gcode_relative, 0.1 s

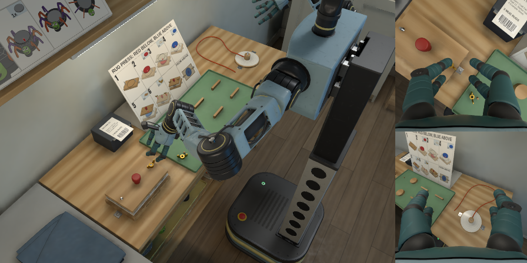R 417 -350 299, 69 46 -56, 52 -85 -5, 112, tips 19 -66 131, 19 66 131, -19 66 131, -19 -66 131. L 417 406 129, 40 25 -88, 59 -80 4, 30, tips 19 23 131, 19 -23 131, -19 -38 131, -19 23 131. Base. Camera -142 972 1141, 36 -54 -76, -83 -55 0

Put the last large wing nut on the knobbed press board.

T2 G91 G1 X-11.1 Y-14.4 Z-3.9 A-1.7 B0.6 C0.3 S18.8
T2 M100 (index) 0.0 -1.0 0.0
T2 M100 (middle) 0.0 2.6 0.0
T2 M100 (ring) 0.0 0.9 0.0
